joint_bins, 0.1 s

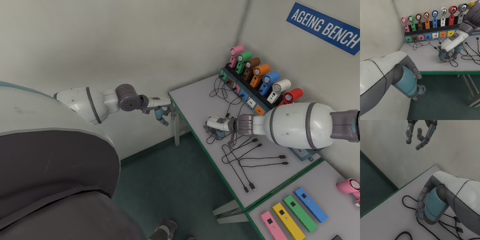R joints 95 16 -133 94 34 -7 50, 551 126 -1, 2 8 -100, 21 97 8, 0, tips 24 41 132, 29 58 133, 9 54 87. L joints -15 62 -2 123 54 -40 29, 453 329 92, -2 -35 -94, -99 12 -3, 12, tips 21 -35 153, 23 -80 155, 8 -55 93. Torso joints 555. Base. Camera 106 38 744, 48 31 -82, 54 -84 0

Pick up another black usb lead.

128 128 128 128 128 128 128 0 128 129 128 128 128 128 128 128 127 128 128 128 128 128 128 128 25 128 128 128 128 128 128 128 128 128 128 128 128 128
